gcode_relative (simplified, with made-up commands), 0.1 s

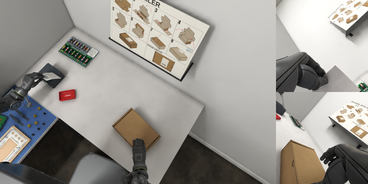R 345 -213 143, 38 17 -91, 82 39 42, 55, tips 13 6 104, 18 74 105, 3 73 105, -10 74 102, -23 75 92. L 508 433 170, 81 -20 -55, -53 13 -84, 0, tips 13 -36 104, 16 -44 106, 4 -44 105, -10 -41 101, -23 -40 92. Base. Camera 276 -251 1112, 34 13 -93, 36 -93 0

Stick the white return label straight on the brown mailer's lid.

T1 G91 G1 X8.9 Y-14.6 Z-3.8 A-2.8 B2.9 C2.6 S46.4
T2 G91 G1 X-3.0 Y-21.1 Z2.4 A0.0 B0.2 C-0.3 S0.5
